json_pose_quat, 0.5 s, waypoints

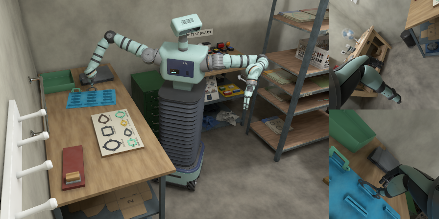R 125 -692 76, -11 -5 -99, -89 -44 12, 12, tips 12 27 105, 18 52 105, 3 52 105. L 322 458 224, 0 0 -100, -100 0 0, 81, tips 13 10 103, 18 -89 104, 3 -89 105. Base. Camera 1857 388 1126, -81 -23 -54, -28 96 1
{"right": {"position": [0.125, -0.692, 0.076], "rotation": [0.050, 0.849, -0.525, -0.034], "gripper": 0.012, "thumb": [0.012, 0.027, 0.105], "index": [0.018, 0.052, 0.105], "middle": [0.003, 0.052, 0.105]}, "left": {"position": [0.322, 0.458, 0.224], "rotation": [0.000, 0.707, -0.708, -0.001], "gripper": 0.081, "thumb": [0.013, 0.010, 0.103], "index": [0.018, -0.089, 0.104], "middle": [0.003, -0.089, 0.105]}, "base": [0.000, 0.000, 0.000]}

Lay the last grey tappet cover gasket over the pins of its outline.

{"right": {"position": [0.123, -0.693, 0.061], "rotation": [0.055, 0.849, -0.525, -0.031]}, "left": {"rotation": [0.001, 0.707, -0.708, -0.001]}}
